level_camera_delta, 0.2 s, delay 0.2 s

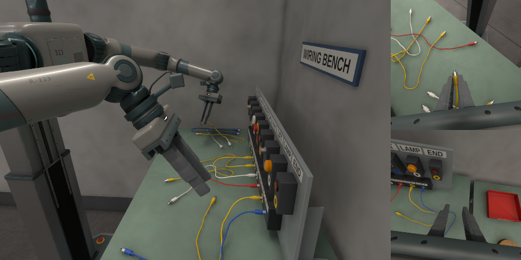R 6 286 408, 57 82 -6, -11 0 -99, 34. L 26 465 1235, -32 87 -37, -76 0 65, 12. Base. Camera 607, -1 38 92, 100 3 0

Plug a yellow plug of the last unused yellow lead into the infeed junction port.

R500500500 L521489457500460499488 B500500500
